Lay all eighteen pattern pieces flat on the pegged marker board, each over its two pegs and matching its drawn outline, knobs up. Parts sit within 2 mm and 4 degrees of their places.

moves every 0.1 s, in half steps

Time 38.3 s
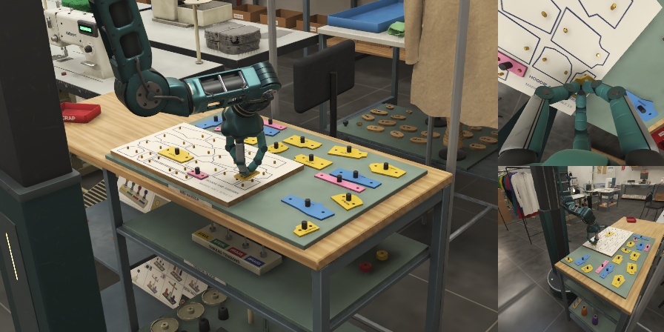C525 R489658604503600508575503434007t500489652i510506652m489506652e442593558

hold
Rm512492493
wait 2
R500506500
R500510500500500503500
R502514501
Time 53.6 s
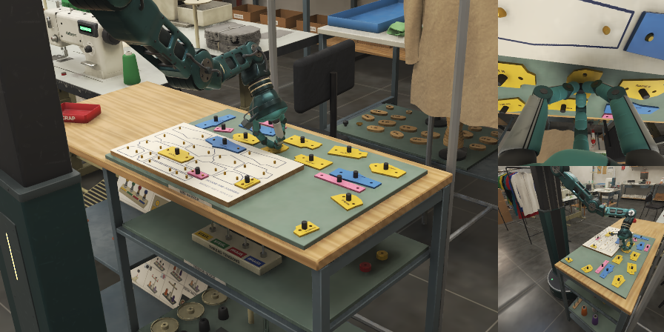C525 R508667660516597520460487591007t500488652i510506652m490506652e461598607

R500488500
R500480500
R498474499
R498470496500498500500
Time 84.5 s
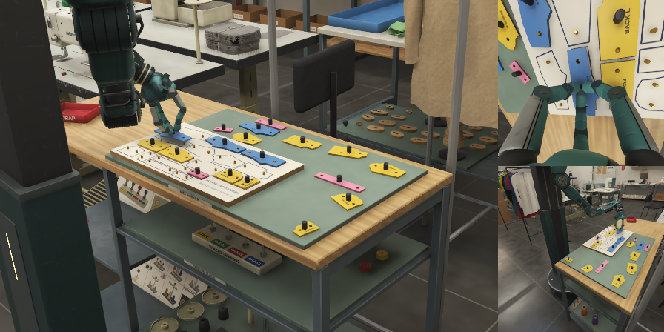C525 R437661677524597502403524492007t500488651i510506652m490506652e419620611

R500516500t500508496i488494493m513493493
R500512500t500503499i496498498m504498498
R501510498t500499500i501500500m499500500
Rt500499500
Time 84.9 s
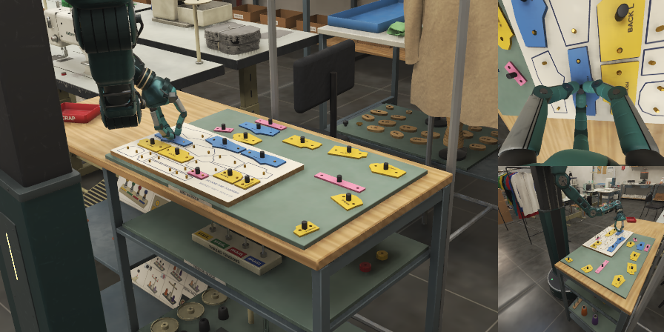C525 R437664677524597502403524492009t500487652i511506652m489507652e419620610

R500502500t500498500i501501500m499501500
Ri501501500m499501500
hold
R500500500i501501500
R500496500m498501500
R500490500t500499500i502501500m497501500
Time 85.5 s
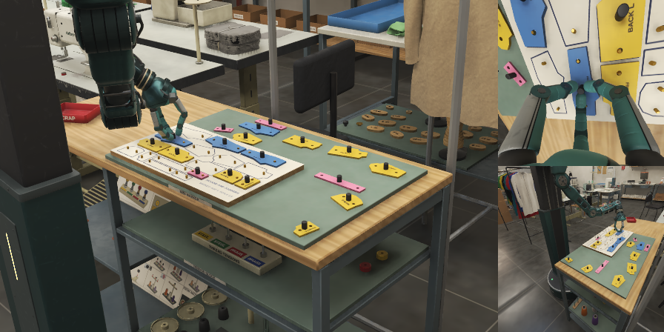C525 R437664677524597502403524492013t500485652i513507652m487508652e419620610

R500482500t500496500i504503500m496502500
R503478500500498500500t500495500
R513478503499494502500
R532480509499486502500i502501501
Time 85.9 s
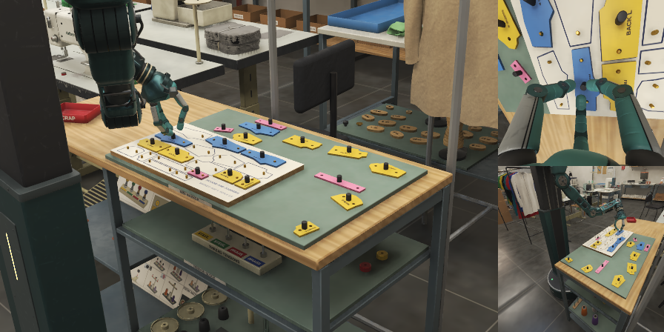C525 R438659677524597502403524490022t500481652i516509652m484510652e420620611

R569486524499470504500t500499501
R605494534496458507500m499501500
R625496541496450507500
R630498545496446507500
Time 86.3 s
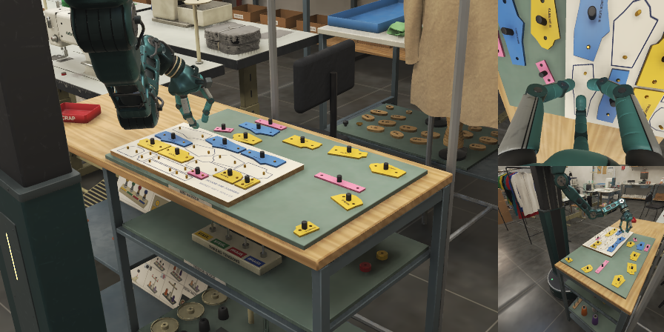C525 R458658684518598506409519463024t500480653i517510653m483510652e431621610

R628500543496446507500
R627500542496448507500
R617502539498450506500
R602502534500456506500
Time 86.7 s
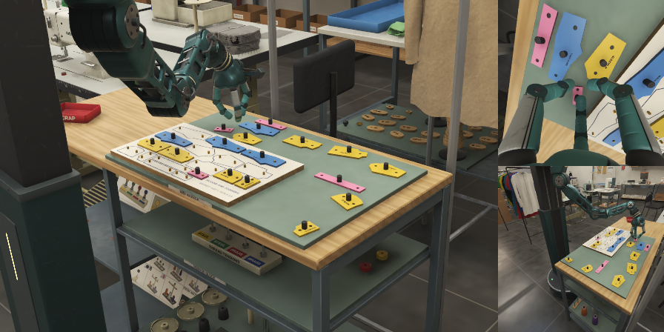C525 R484658693510599507429512430024t500480653i517510653m482510652e448615614

R576506525500468506500
R550506519500480503500
R525504511500488500500
R509502505
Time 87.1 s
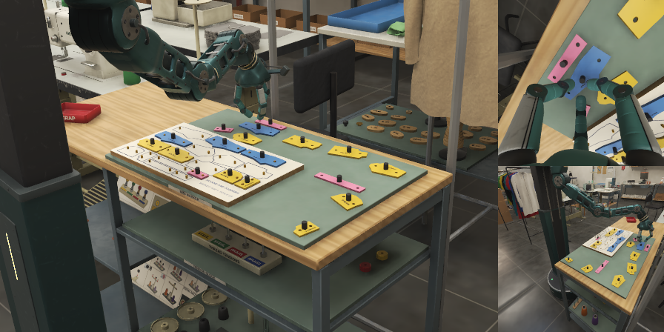C525 R496659697506599508442510419024t500480653i517510653m482510652e457608617

hold
hold
R501506498
R503514500
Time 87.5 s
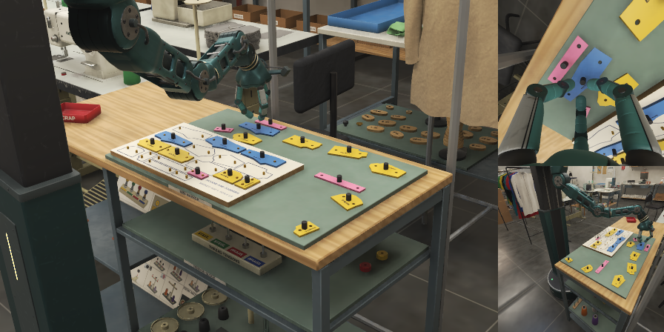C525 R497660697506599509443511419024t500480653i517510653m482510652e458608617

R503522500502498501500
R501524498t500504500i497498500m502499501
R501526498t500506500i495497500m503498501
R501524498t500506500i495497500m504498500
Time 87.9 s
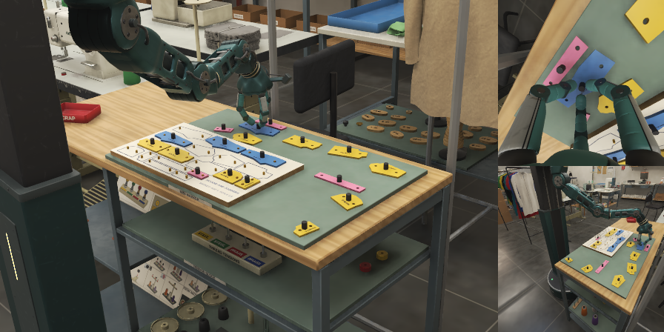C525 R497665697506599509443511418017t500484653i514508653m484509653e458608616

R500518500t500506500i495497500m505497500
R499510502t500506500i495497500m505497500
Rt500506500i495497500m505497500
Rt500502499i497498499m502499499
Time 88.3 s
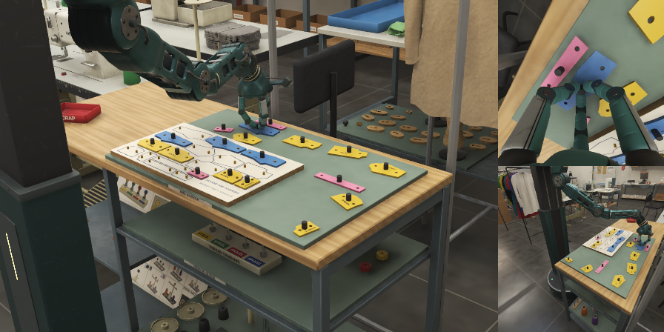C525 R497667697506599509443511418009t500489654i511506654m487507654e458608617

R500502500t500506496i491495494m509495495
Rt500512493i484491489m515491490
R500500500t500515491i482489487m519489487
R500494500t500514492i482490488m518490488
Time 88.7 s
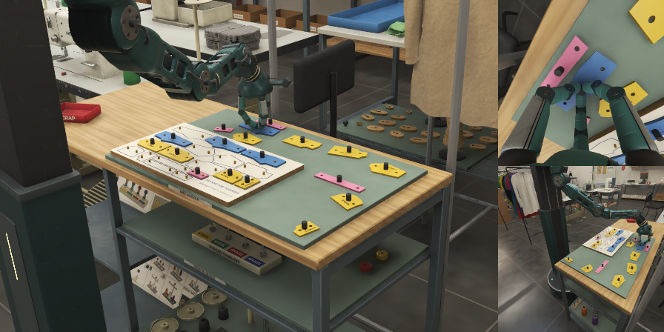C525 R497667697506599509443511418006t500490652i510506652m489507652e458608617

R500486500
R500480500t500513493
R498474499
R493468496
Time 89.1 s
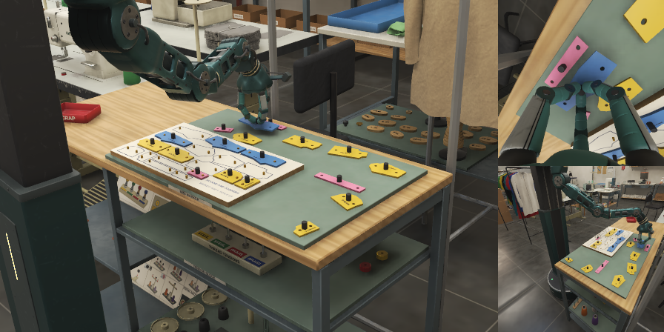C525 R497662697506599509443511418006t500490652i510505652m489507652e458608616

R480466496
R438468490497500500500
R396470483
R370484477
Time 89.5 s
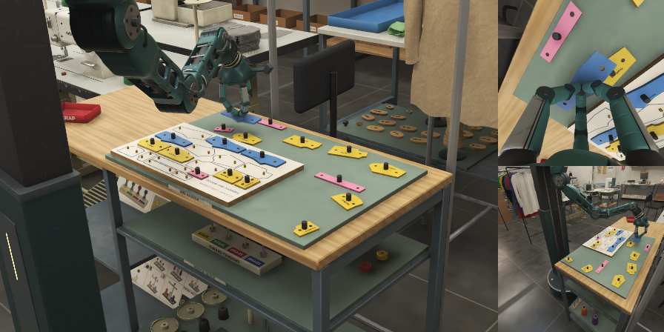C525 R481656694506599509443510418006t500490652i510505652m489507652e451614614

R366494476499500502500
R373502476
R391506481496500502500
R416510484
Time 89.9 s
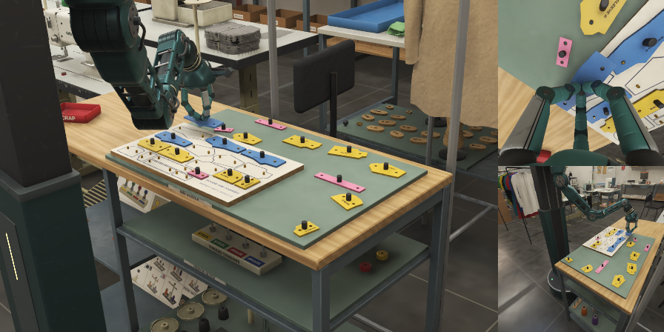C525 R456656690505600507443509418006t500490652i510505652m489507652e438622609

R441510489
R467510493
R486504498
hold
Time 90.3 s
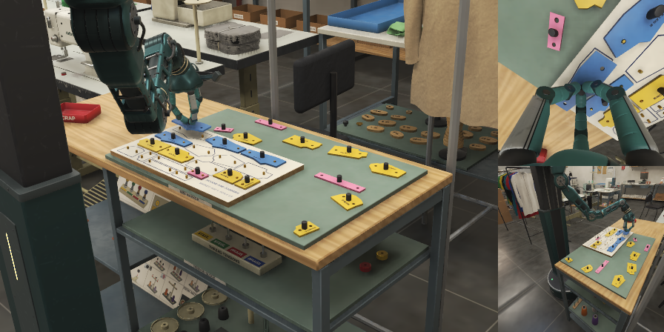C525 R449658689505600507443509418006t500490652i510505652m489507652e434624608

R500500500
hold
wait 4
R502504501499498502500
R503510500
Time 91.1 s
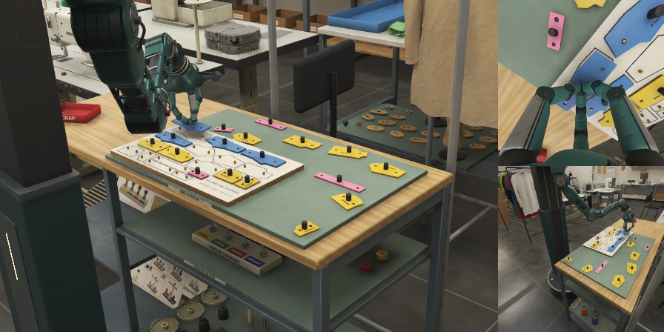C525 R449658689504600506444508418006t500490652i510505652m489507652e434623608

R501514498499498502500
R501516498499498502500
R500518500
R500518500t500510495i486493492m514492492
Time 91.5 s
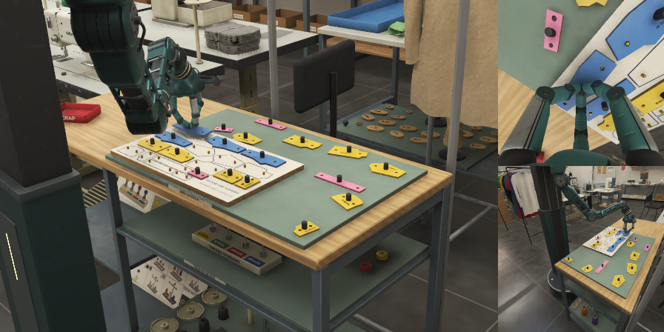C525 R450662688504600506445507417006t500490652i510505652m489507652e434624607

R498514499t500503499i495497498m505497498
R500508500t500499500i501500500m499500500
R500504500t500499500
Rt500498499i501501499m499501499
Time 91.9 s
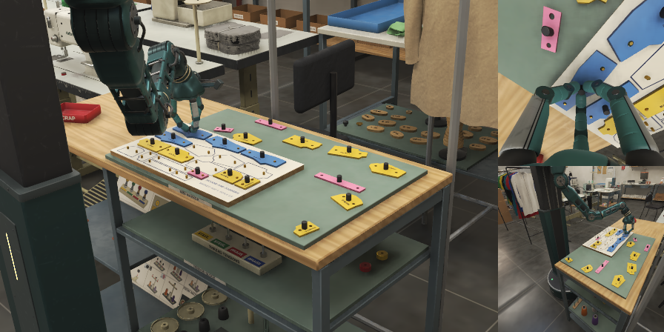C525 R450664688504600506445507417010t500489653i511506653m487508653e434624607

Rt500498499i502501499m498501499
Rt500496500i504502500m497502500
Rt500497500
hold
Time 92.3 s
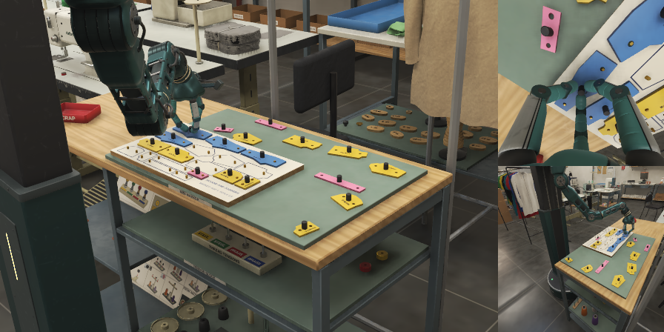C525 R450664688504600506445507417016t500485652i514508652m485509652e434624607

R500496500m498501500
R500490500t500497500i503502500m497502500
R500482500t500496500i503502500
R502478501m499500500
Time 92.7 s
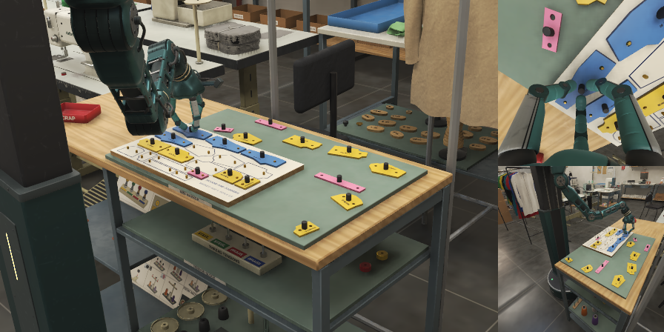C525 R450662688504600506445507417022t500482652i516509652m482510652e434624607

R513478503501500498500t500498500
R529482509503500497500
R563486519507500495500
R596490529511502493500
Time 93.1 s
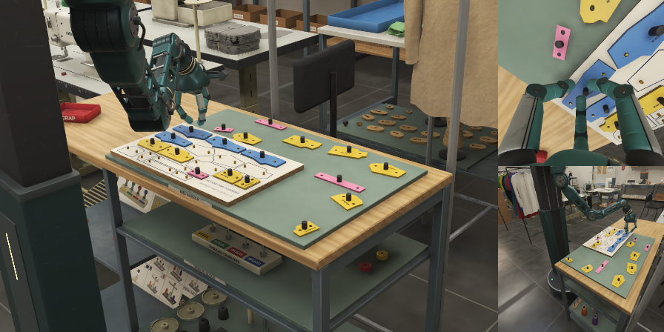C525 R457658691506599508445510417024t500480652i517510652m482510652e437622609

R615496532512502492500
R618498534512502492500
R616498533515502492500
R613500533515500492500
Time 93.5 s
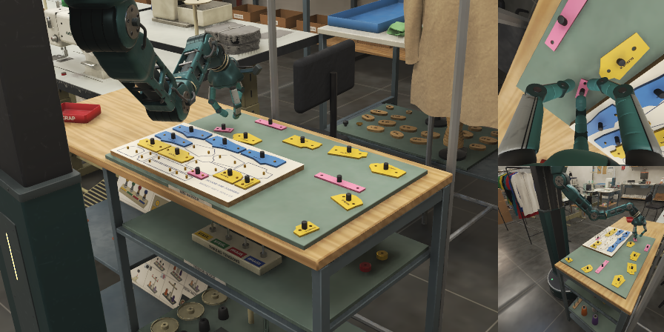C525 R482657698511598517444520419024t500480652i518510652m482510652e448618612

R605502531513500490500
R592504528512502492500
R570508520508502494500
R547510513507500495500
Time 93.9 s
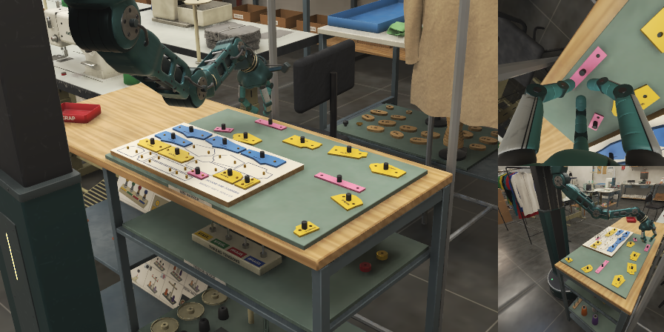C525 R502658704517596524445529422024t500480652i518510652m482510652e457610615

R525506508
R510502503
hold
R500502500
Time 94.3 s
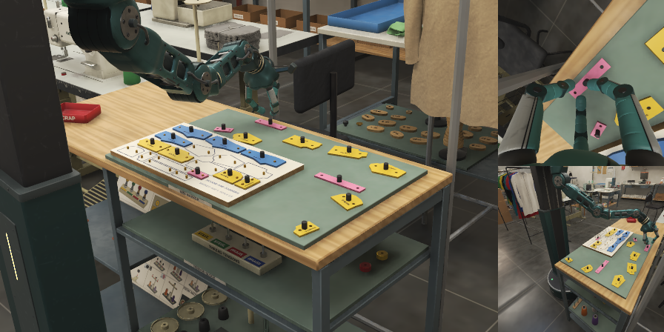C525 R505659705518595526446531422024t500480652i518510652m482510652e459608616

hold
R500500500
R500500500
R500506500
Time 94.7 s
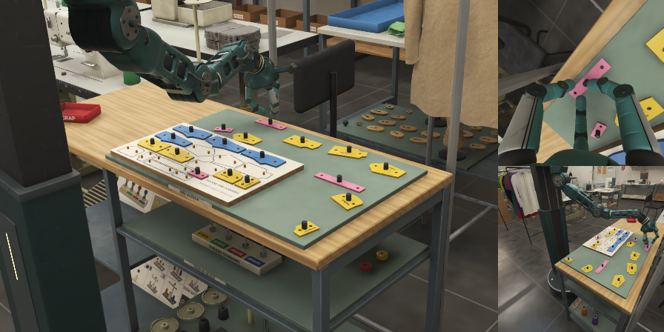C525 R505659705518595526446531422024t500480652i518510652m482510652e459608616

R501512498
R501520498501500498500
R501526498t500502500i498499500m502499500
R500528497t500504500i496497500m504498500
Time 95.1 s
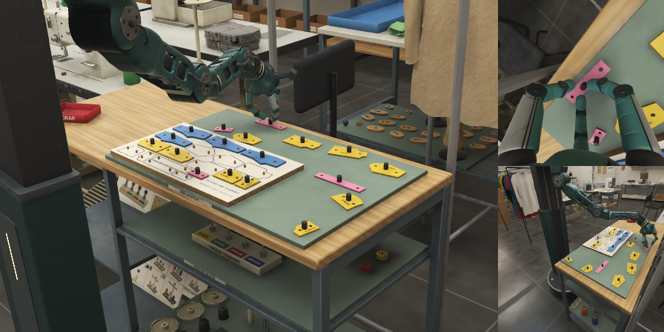C525 R505664705518595526446532422022t500481652i517510653m483510652e459609616

R500522500
R500516500t500504500i495497500m504498500
R500510500t500504501i495497500m504498500
Rt500504501i495497500m504498500
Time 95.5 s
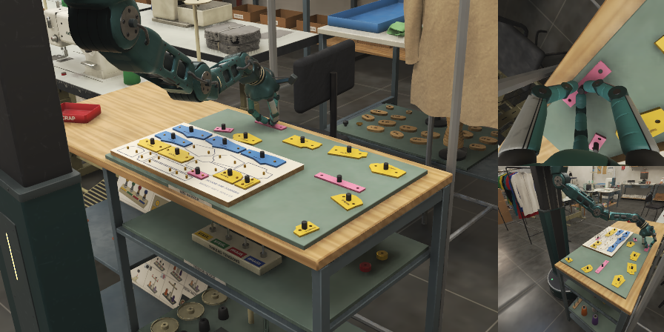C525 R506667705519595527446532422011t500486653i511507653m488507652e459608616

Rt500505500i499500500m504498500
Rt500502499i498499499m502499499
Rt500506496i491495495m508495495
Rt500511493i484491490m514492491
R500496500t500512494i484491490m515492491
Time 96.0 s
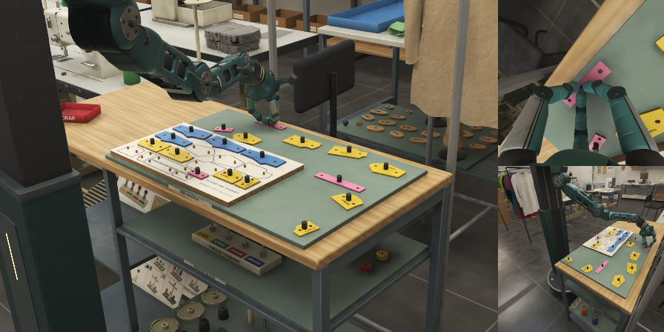C525 R506667705518595526446532422008t500488652i510506652m489506652e459608616

R500488500t500509496i487493493m512493494
R502480501m512493493
R500474500
R497472497
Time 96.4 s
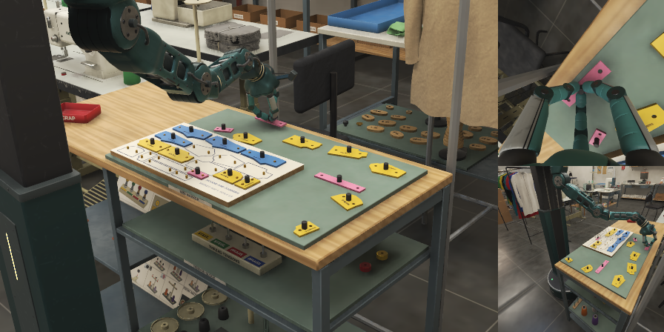C525 R506663705518595526446532422007t500489652i510506652m489506652e459609616

R491470492
R474466475
R454466453497502500500
R430478431t500509495i486492492m513493492
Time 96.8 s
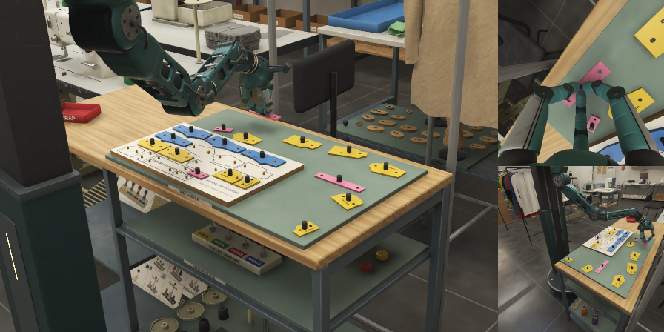C525 R500657699518595526446532422007t500489652i510506652m489506652e455617610

R414490416499500502500t500511494i485491490m515492491
R404500406497500503500t500512494i483490489m516491490
R401502403496500502500t500512493i482490488m517491489
R400502402496500502500m517491489
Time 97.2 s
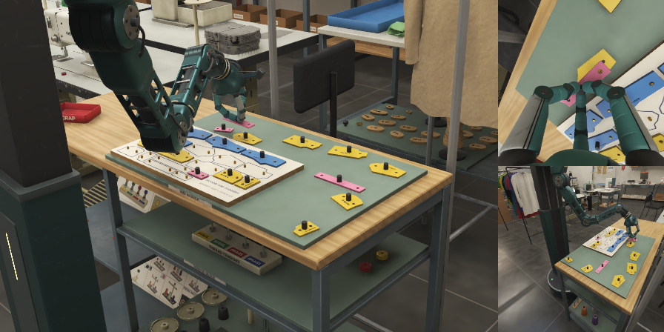C525 R480655680518595525445531422007t500489652i510506652m489506652e443632594

R398502401496500502500m517491489
R400502402496500502500
R400502402496500502500
R400502402496500502500
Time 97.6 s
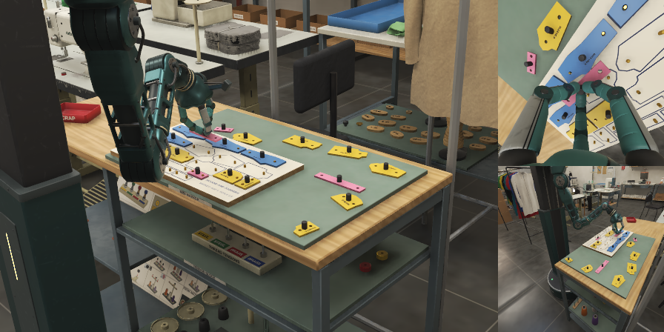C525 R459655659517596524445529422006t500489651i510506652m489506652e433641576

R403502404496500502500
R411504414
R421506423497500503500
R440510441497500503500
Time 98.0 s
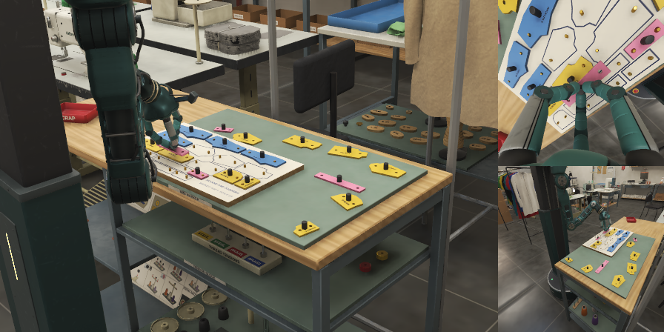C525 R439656640516596523445528421006t500489651i510506652m489506652e429644560

R458512459
R474510478
R486506491
hold
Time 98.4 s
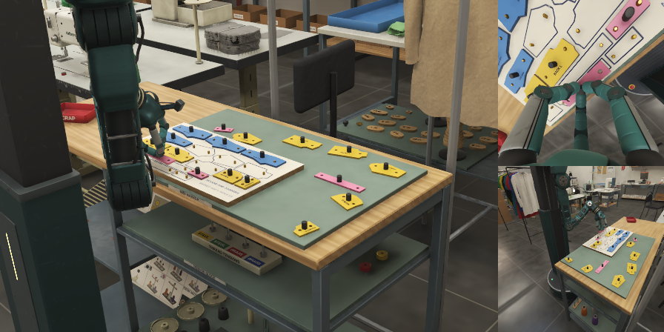C525 R433658634516596522445527421006t500489651i510506652m489506652e430644555

R500502500497500500500
hold
hold
R500498500
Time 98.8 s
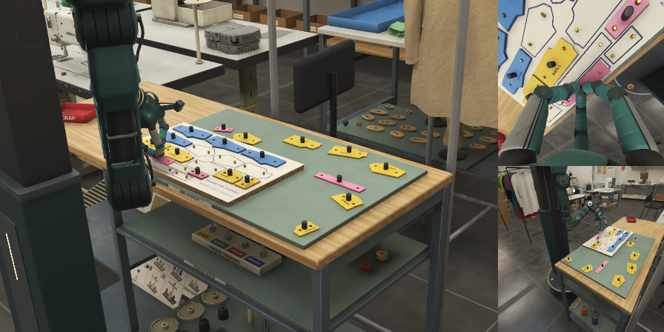C525 R433658634516597521445526421006t500489651i510506652m489506652e430644556

Rt500512494i482491488m518491489
hold
R500500500
Ri482491489m518491489
Ri482491489m518491489
Ri482491489m518491489
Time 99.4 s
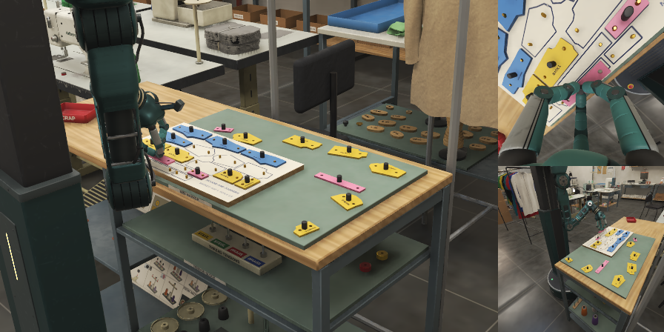C525 R433658634516597521445526421006t500489652i510506652m489506652e430644556

R501506498499498504500i482491489m518491489
R503510500498498506500i482491489m518491489
R503514500497498503500i482491489m518491489
R501516498497498503500i482491489m518491489
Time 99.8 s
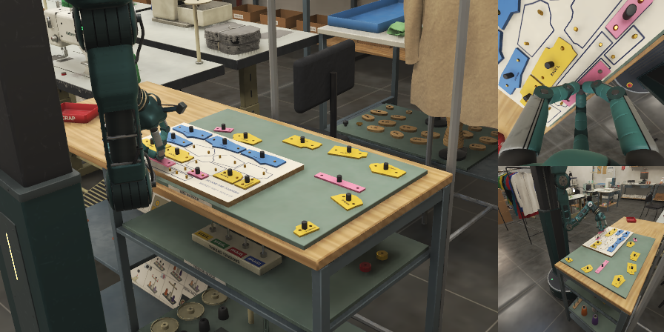C525 R433660634513597520445524420006t500489652i510506652m489506652e430644555

R501518498499498502500i482491489m518491489
R500516500t500509496i486493492m514493492
R500514500t500503499i495498498m505498498
R500510500t500499500i501500500m499500500
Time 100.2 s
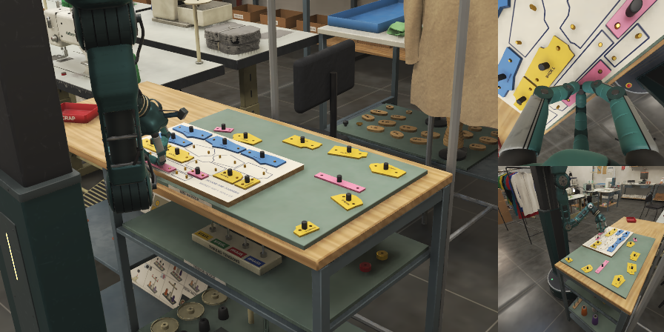C525 R433663634512597519446523419007t500488652i510506652m489506652e430644553

hold
Rt500498499i501501499m499501499
Rt500498500i502501500m498501500
Rt500498500i502501500m498501500
Ri503501500m498501500
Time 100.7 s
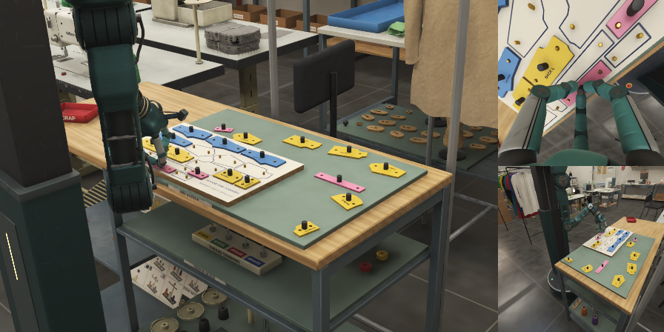C525 R433664634512597520446523419013t500485652i512507652m487508652e431644553

R500496500m498501500
R500492500t500498500i505503501m496502501
R500484500t500496500i505503501
R502478501t500496500
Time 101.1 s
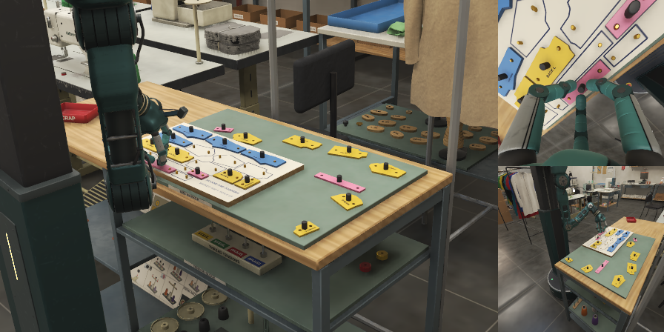C525 R433662634512597519446523419021t500482652i517510652m484510652e430644554

R507476514499500502500i501501500
R517480533496500502500
R540486570493500502500
R561492604490498505500
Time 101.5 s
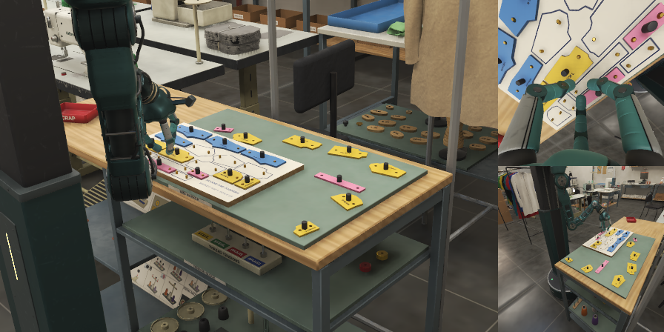C525 R439658645510598516446519418023t500480652i517510652m483510652e429643564

R573496625490498505500t500499501
R576500627490498505500
R575500629492496506500
R573498625492496506500
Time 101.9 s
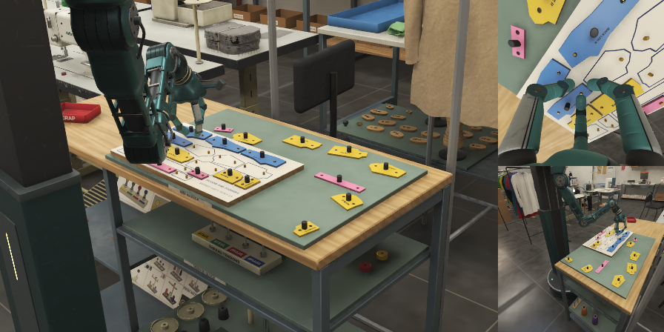C525 R455658671505600508447509416024t500479653i517510652m483510652e435635591

R571498620492498506500
R565500612492498506500
R552504594495498503500
R540506573496500502500
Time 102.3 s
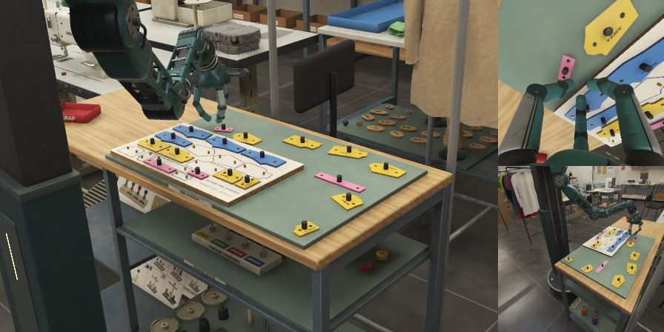C525 R468658693501600501448501415024t500479653i517510652m483510652e444618613

R527506549499500502500
R517504530
R509504518500500500500
R504502508500500500500
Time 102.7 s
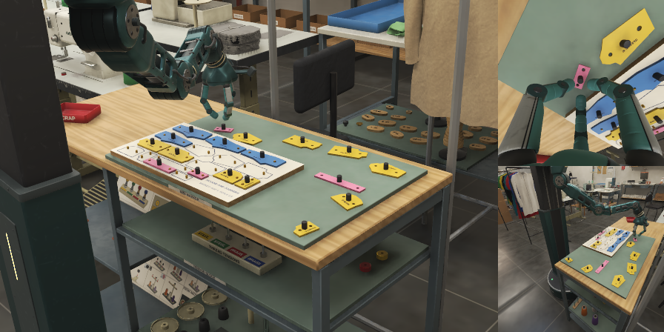C525 R472659699500600499448499415024t500479653i517510652m483510652e447608620

R500500503
hold
hold
hold
R500506500
